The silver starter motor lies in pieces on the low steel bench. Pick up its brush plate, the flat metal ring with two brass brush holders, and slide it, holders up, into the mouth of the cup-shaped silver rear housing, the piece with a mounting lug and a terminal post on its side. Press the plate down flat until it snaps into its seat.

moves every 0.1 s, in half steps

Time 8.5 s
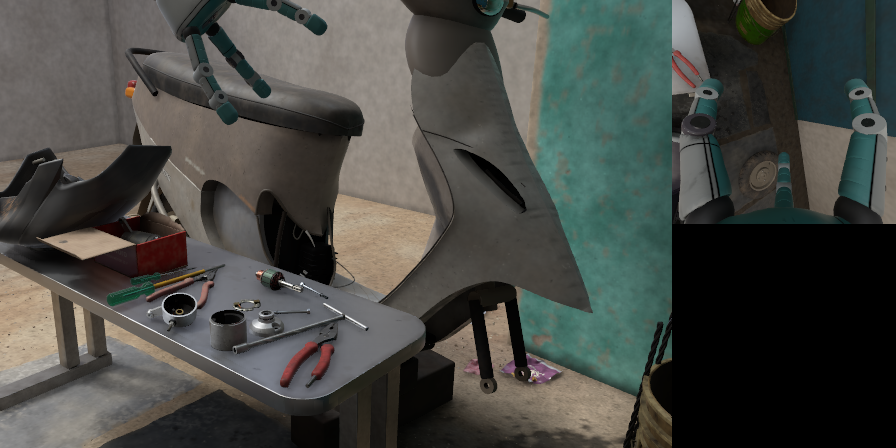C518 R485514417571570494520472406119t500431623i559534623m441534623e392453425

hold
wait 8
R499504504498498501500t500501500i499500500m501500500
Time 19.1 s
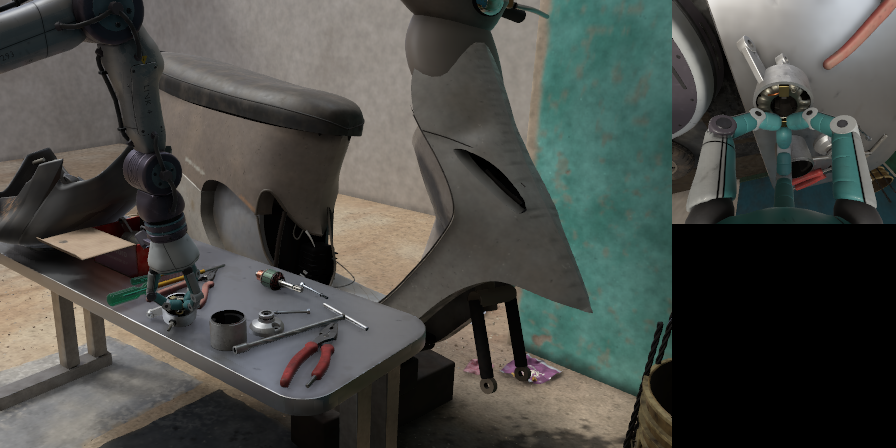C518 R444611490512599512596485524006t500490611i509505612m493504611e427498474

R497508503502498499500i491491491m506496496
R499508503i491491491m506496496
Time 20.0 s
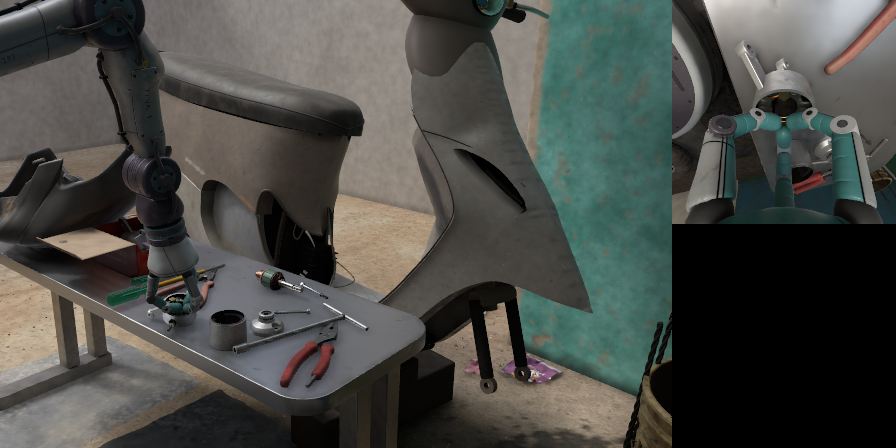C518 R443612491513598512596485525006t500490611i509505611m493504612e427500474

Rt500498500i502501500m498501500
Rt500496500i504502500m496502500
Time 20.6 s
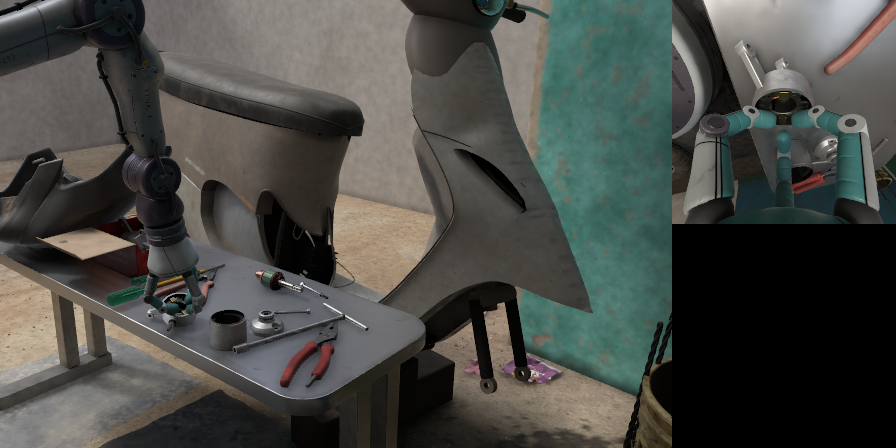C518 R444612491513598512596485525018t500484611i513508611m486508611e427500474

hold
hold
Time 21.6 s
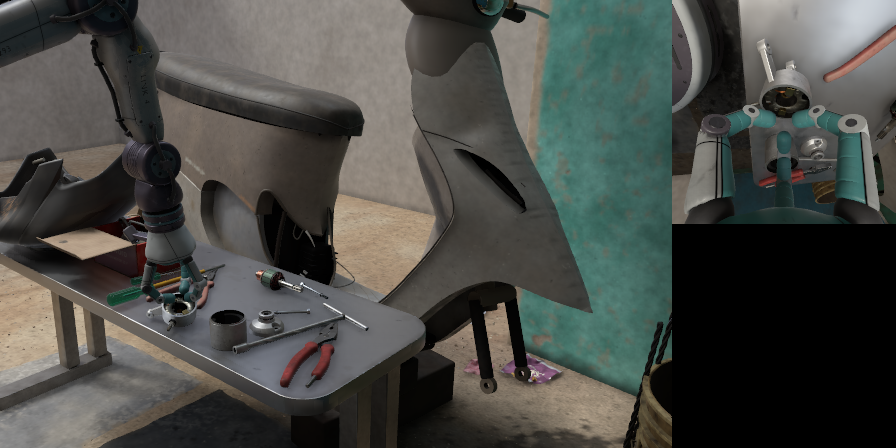C518 R442607491510599510587486547019t500484612i514508611m486508611e425496474

R492490503492464501500
R494492502494468500500
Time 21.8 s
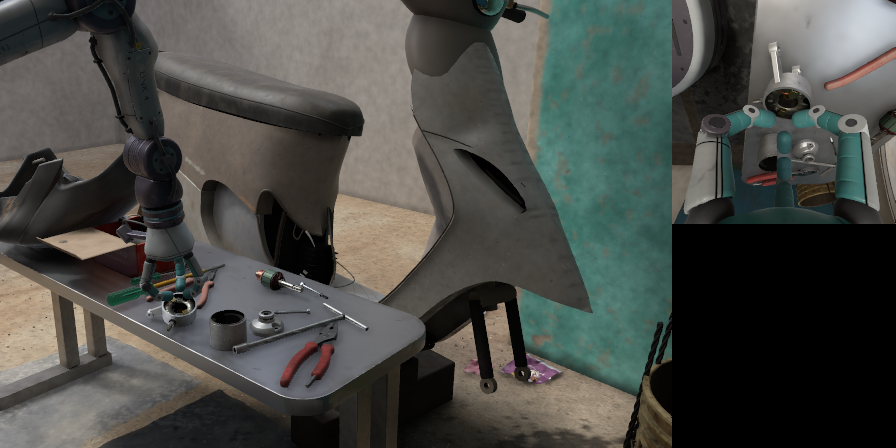C518 R441606492509599508580488558019t500484612i514508611m486508611e424495474

R496496501496476501500
R498498501498486501500
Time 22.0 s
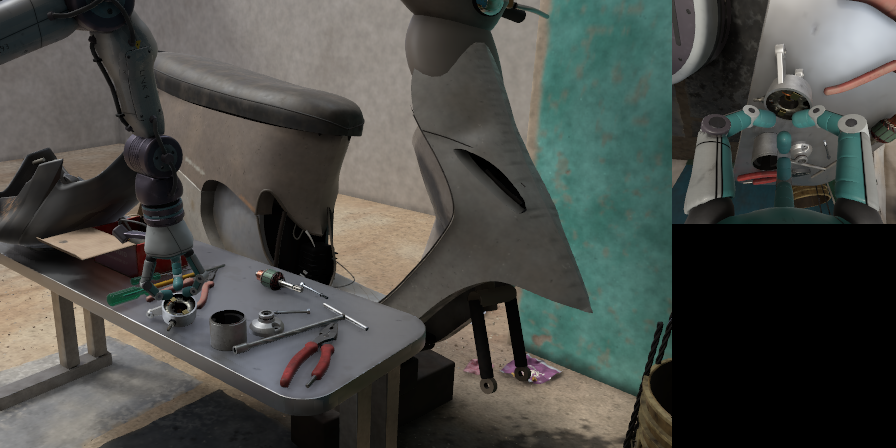C518 R441606492508599508576489564019t500484612i514508611m486508611e424495474

hold
R499498498500500500500
hold
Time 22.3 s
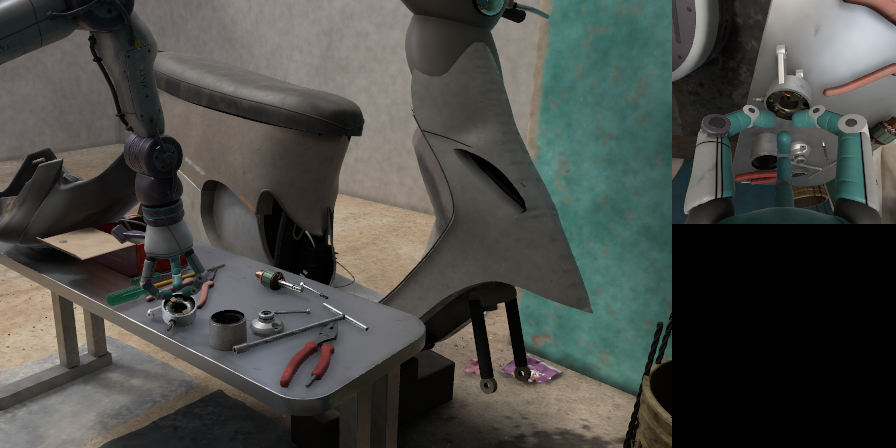C518 R441606492508599507575489565019t500484612i514508611m486508611e424494474

Rt500507505i490494502m510494502
Rt500511505
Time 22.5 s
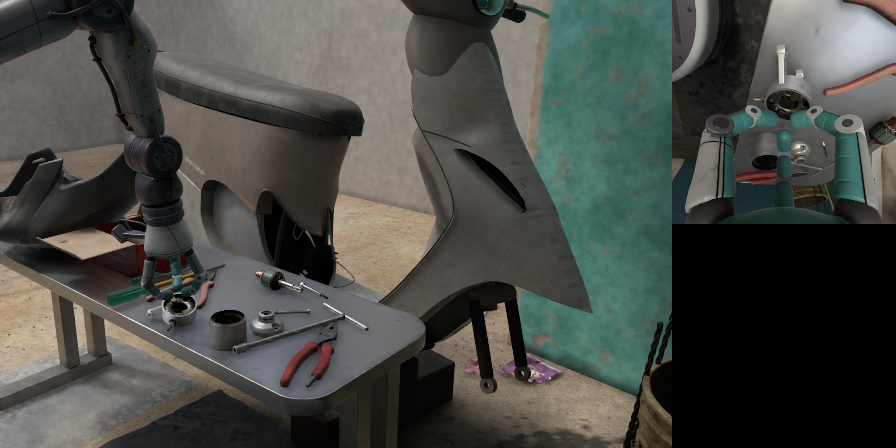C518 R441606492508599507575489565011t500488615i510506613m490506613e424494474

Ri490494502m510494502
Rt500504502i497498503m504498503
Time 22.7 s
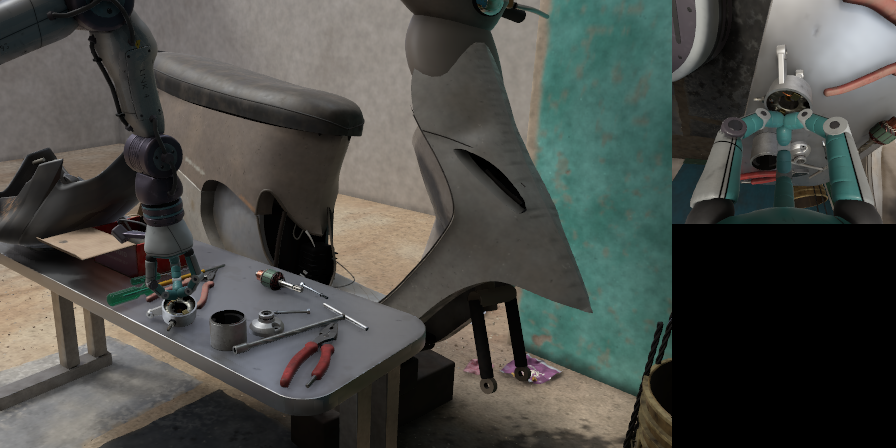C518 R441606492508599507575489565000t500493617i506503614m494503614e424494474

Rt500501502i500500505m500500505
Rt500500501i502501505m498501505
Rt500500501i503502505m497502505
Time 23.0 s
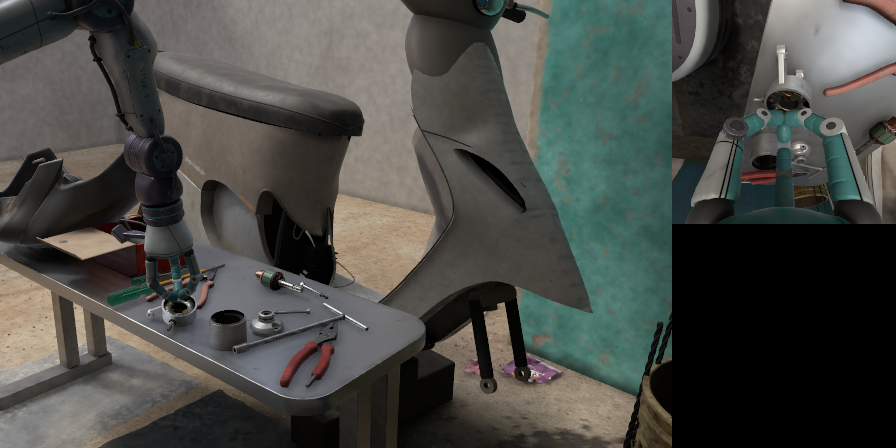C518 R441606492508599507575489565002t500493619i507504619m493504619e424494474

Rt500499502i503502504m497502504
Rt500497503
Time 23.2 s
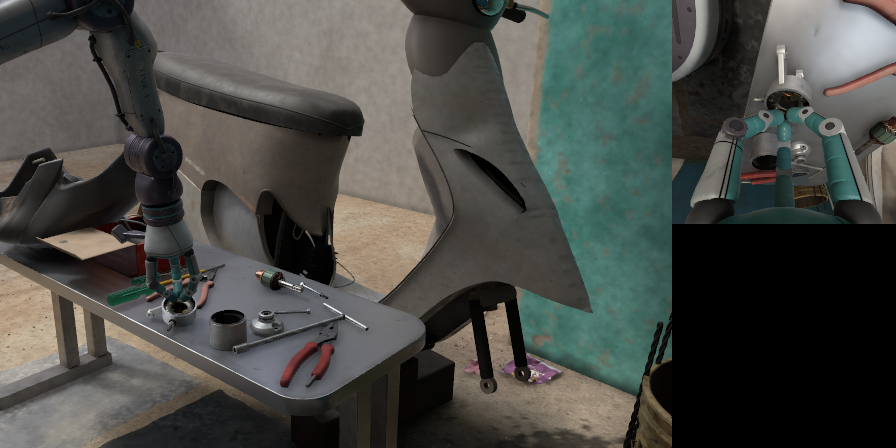C518 R441606492508599507575489565005t500493620i509505622m491505622e424494474

Rt500496503
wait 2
R500502500
R500506500
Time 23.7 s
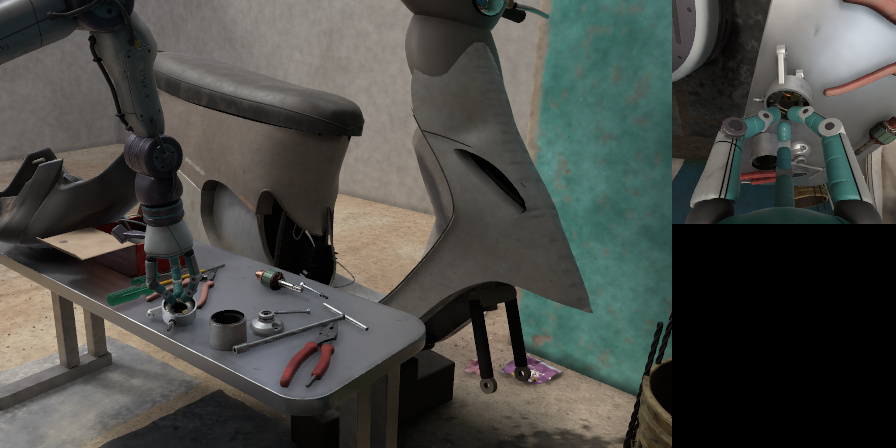C518 R441606492508599507575489565009t500489623i510506623m490506623e424495474

R500508500
R500508500
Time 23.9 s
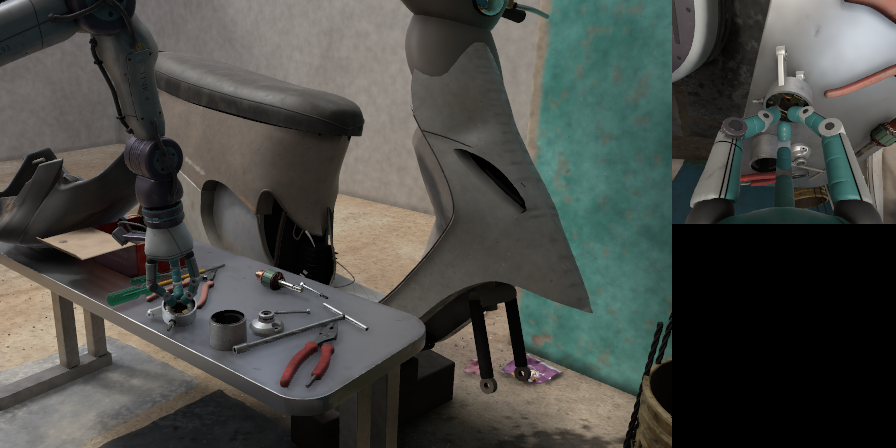C518 R441607492507599507575489565009t500489623i510506623m490506623e424496475

R500510500
R500510500
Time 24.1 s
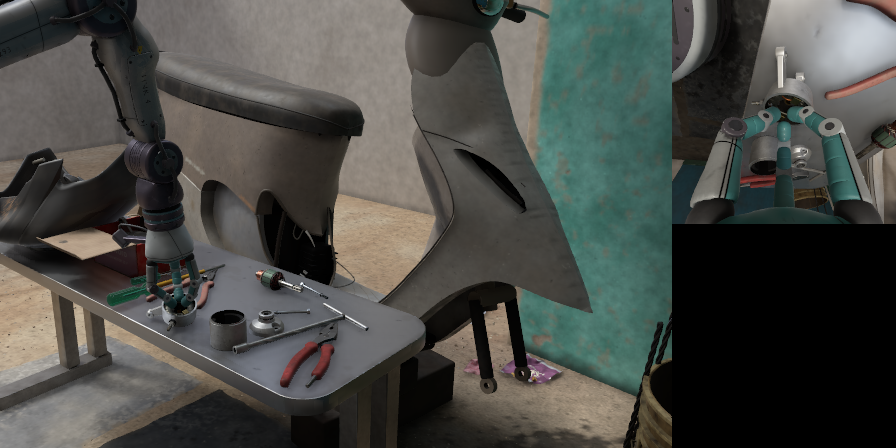C518 R441608492508599507575489565009t500489623i510506623m490506623e424497475

R500510500
R500508500
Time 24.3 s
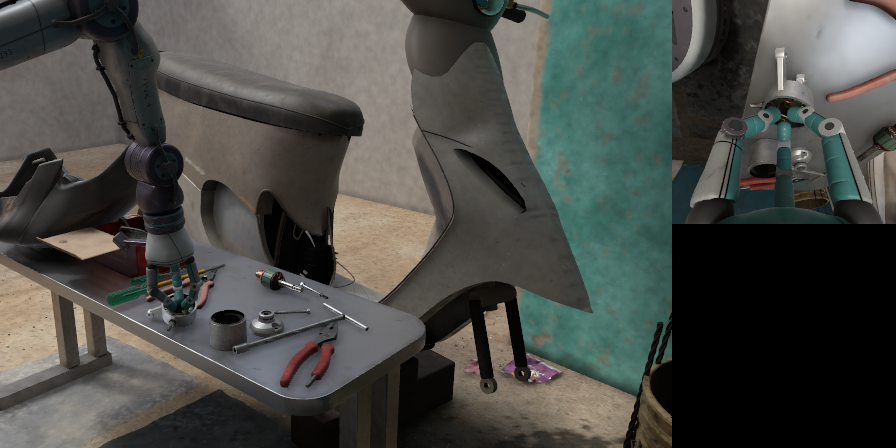C518 R441609492507599507575489565009t500489623i510506623m490506623e424498475

R499508498
R499508498i501501500
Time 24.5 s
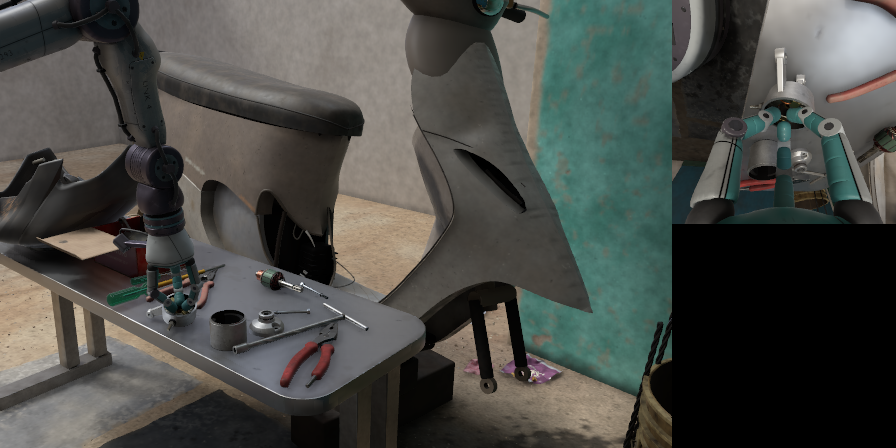C518 R441610492508599508575489565008t500489623i509505623m490506623e425498476

R499510498t500499501i503502501
R499512498
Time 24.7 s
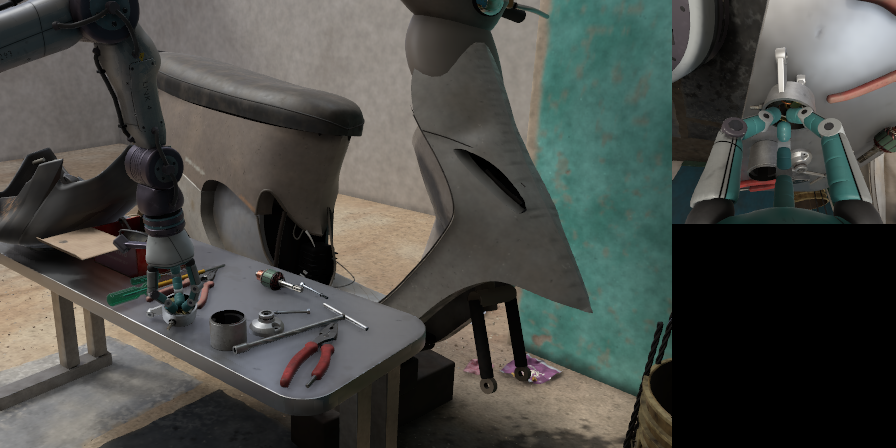C518 R441610492508599508575489565008t500489623i509505622m490506623e425498476

R499514498i505503502
R497516499t500498502i506503503m500500501
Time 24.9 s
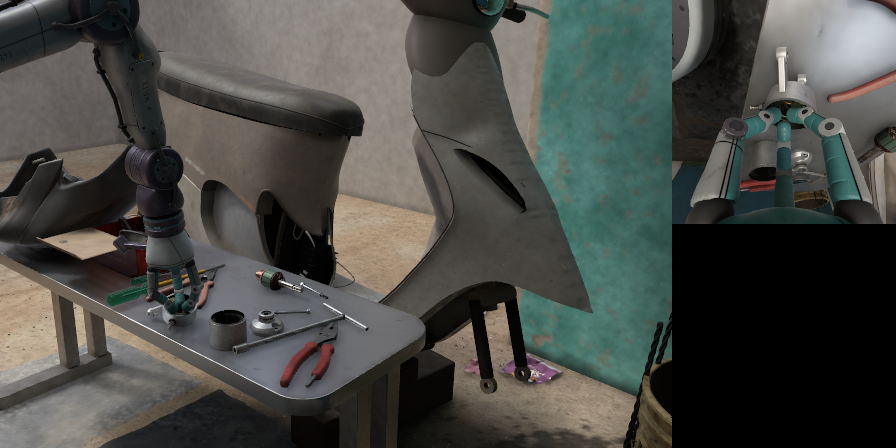C518 R441610492508599508575489565008t500490623i509505623m490506622e425499476

R500500500t500497502i506504503m500500502
Rt500496503m499500503
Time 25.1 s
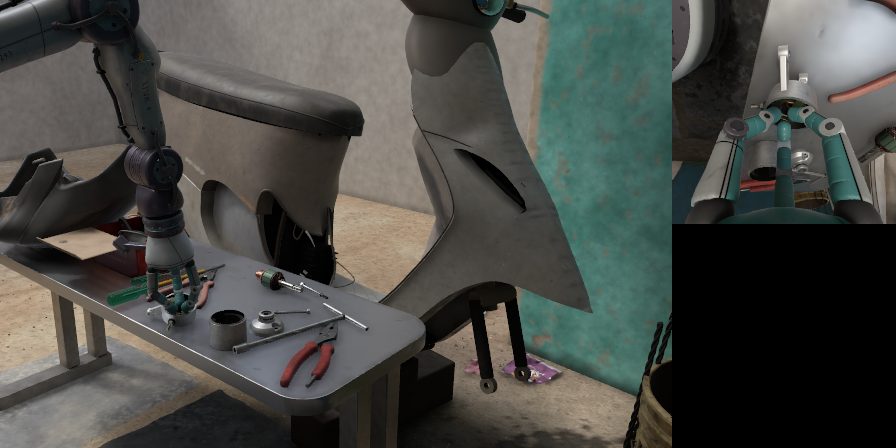C518 R441610492508599508575489565010t500489624i512507624m491505623e425498476

Rt500497501
R499502498t500498500i501500500m499500500
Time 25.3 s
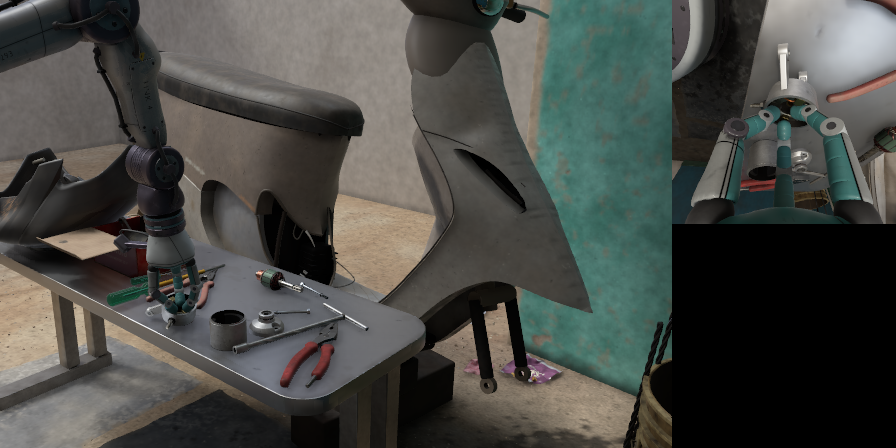C518 R441610493508599508575489565012t500488624i513507625m490506624e425498476

Rt500499499i497498499m499500499
Rt500500498i495497497m499500497
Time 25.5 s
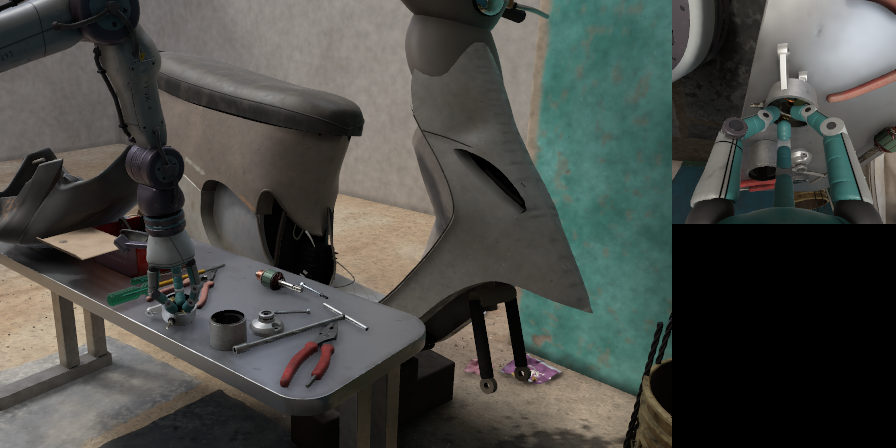C518 R441610493508599508575489565012t500488624i512507624m490506624e425498476

R497500499t500501498i493496496m499500496
R497492499t500501499i497498498
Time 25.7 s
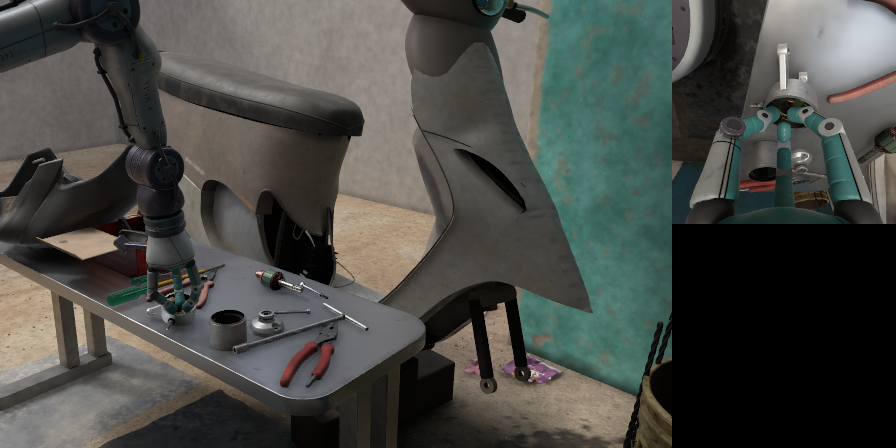C518 R441610493508599508575489565009t500488622i508505622m490506622e425498476

R499482498t500501501i501500501m500500501
R499482498t500500501
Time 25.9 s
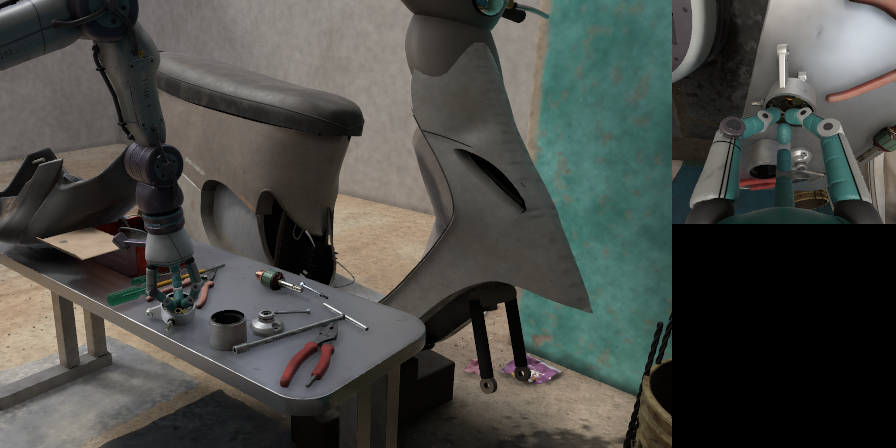C518 R441609492508599508575489565008t500488622i507504622m490506620e424497475

Ri502501501
Rm501500501
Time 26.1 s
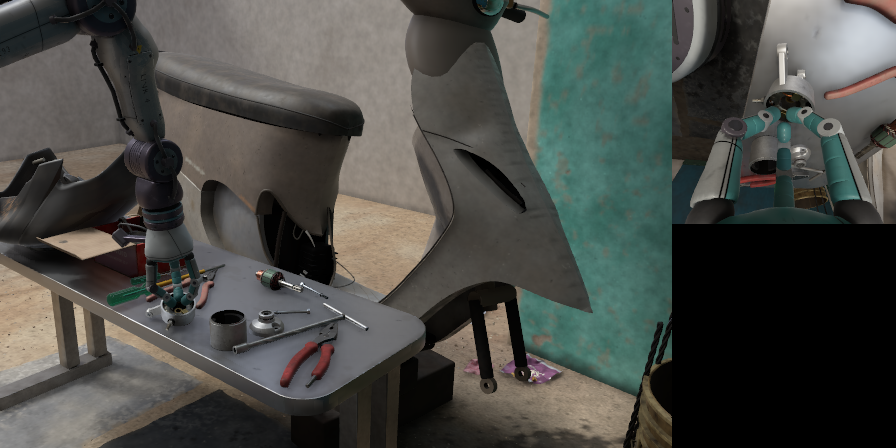C518 R440607492508599508575489565009t500489623i509505623m490506622e424496475

hold
R499492498502500499500t500497498i508505495m493504495
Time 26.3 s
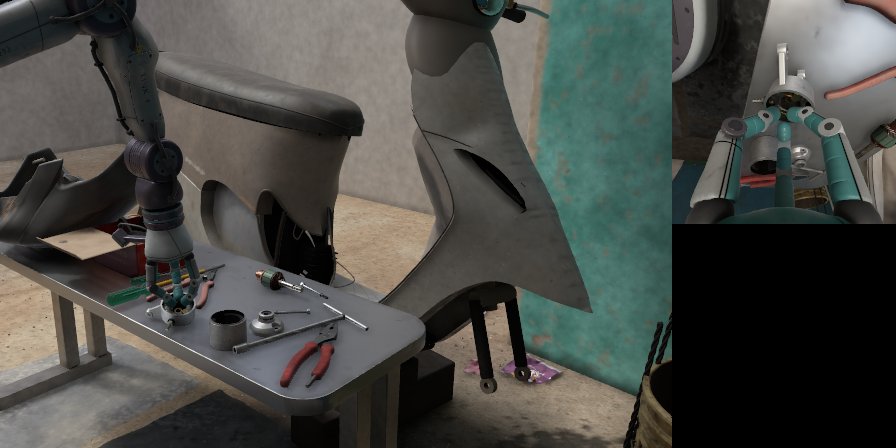C518 R440607492508599508575489565009t500488623i509505623m490506623e424496475

R499470498505500496500t500482496i525515497m476514497
R499444496509500490500t500465501i530518502m470517502
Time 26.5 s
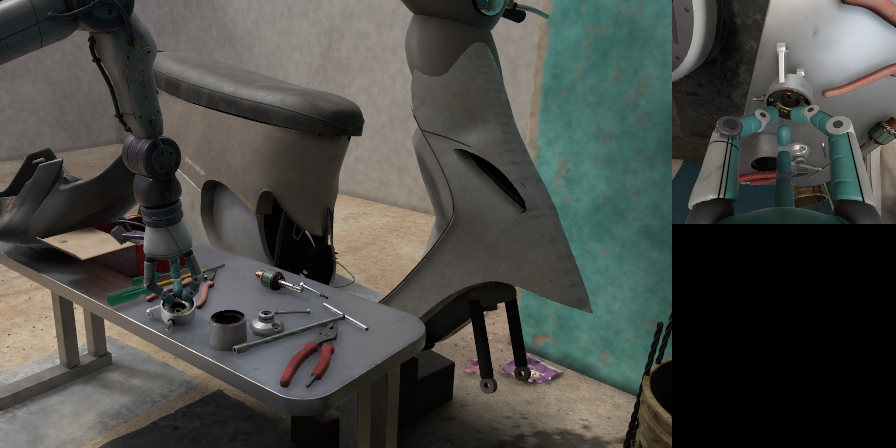C518 R440606492508599508575488565015t500486622i513507620m487507620e423493474

R490426489514500486500i524514503m476514503
R480418480516500484500
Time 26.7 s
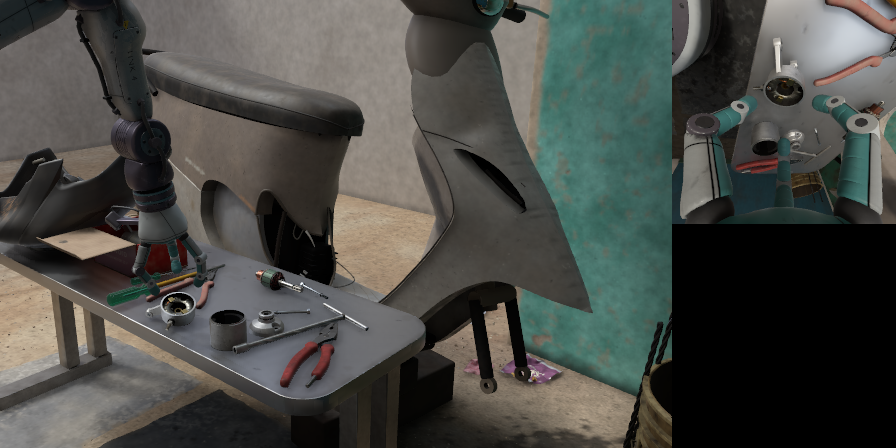C518 R440599492512598513575482564062t500464623i533519623m467519623e420486471

R469424466516500484500
R459434455516500486500
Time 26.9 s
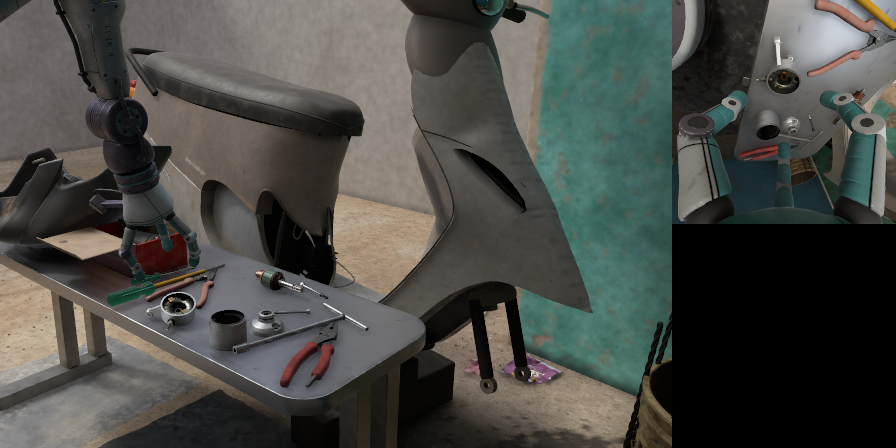C518 R437588489520596520573472563080t500453623i540523623m460523623e416478467

R458442453514500486500
R470462468509500490500
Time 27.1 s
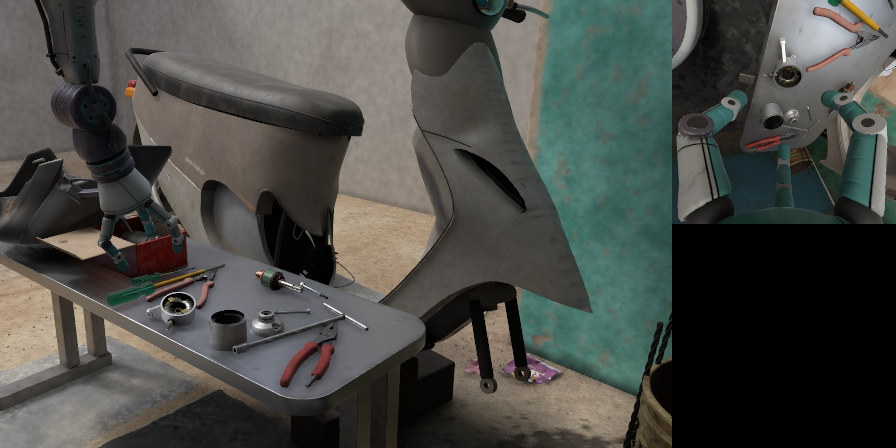C518 R432582484525593526571464561081t500453623i541523623m459524623e412472463

R486484486
hold
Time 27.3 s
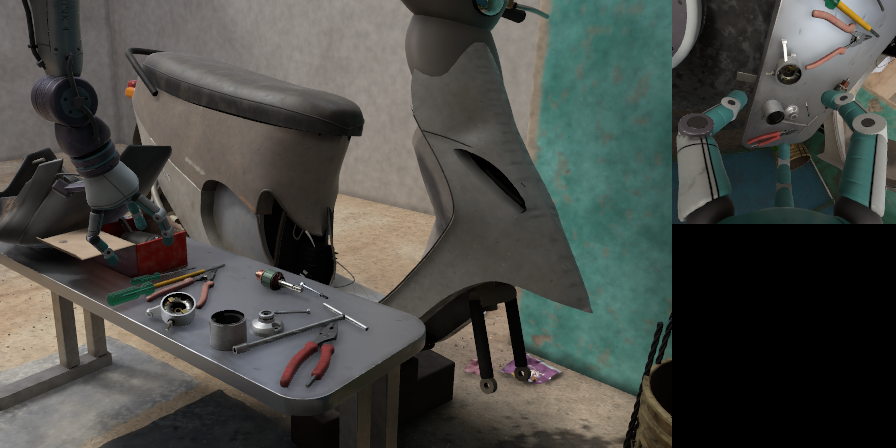C518 R430579482527592527570462560081t500453623i541523623m459524623e410470461

hold
hold
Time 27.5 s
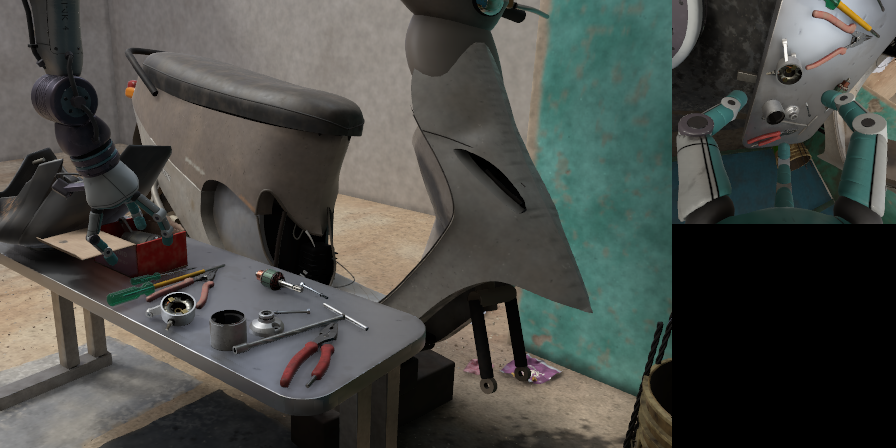C518 R430580482527592527570462560081t500453623i541523623m459524623e410470461

hold
hold
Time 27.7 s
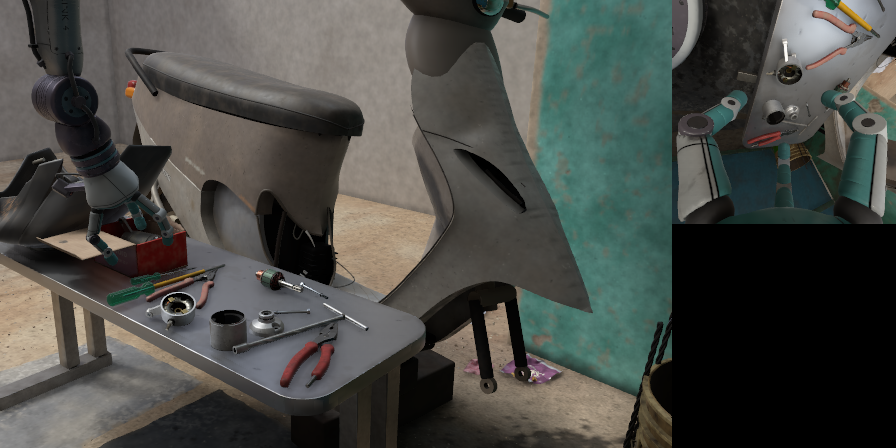C518 R430580482527593527570462560081t500453623i541523623m459524623e410470461

hold
hold
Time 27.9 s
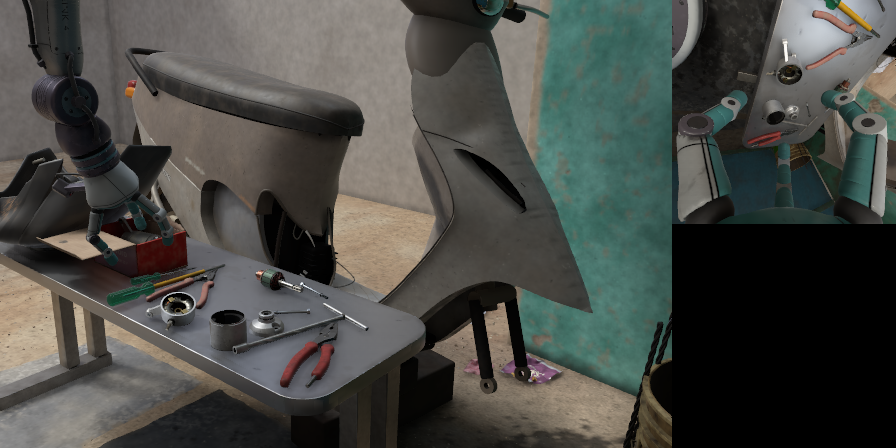C518 R430580482527593527570462560081t500453623i541523623m459524623e410470461

hold
hold
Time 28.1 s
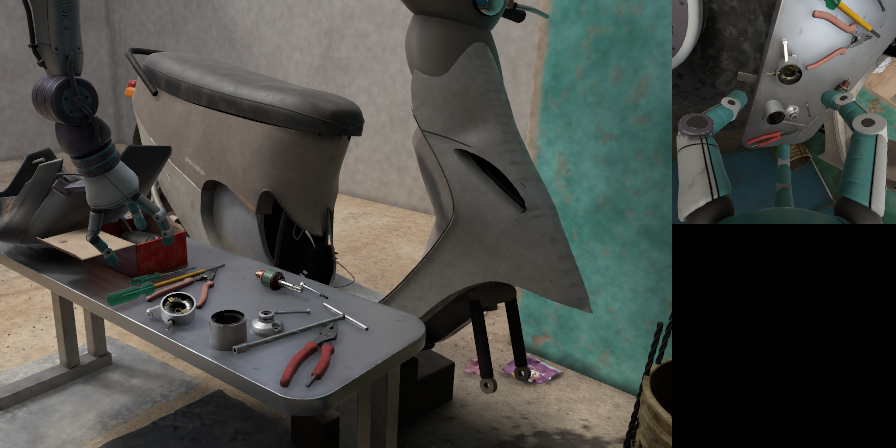C518 R430580482527593527570462560081t500453623i541523623m459524623e410470461

done
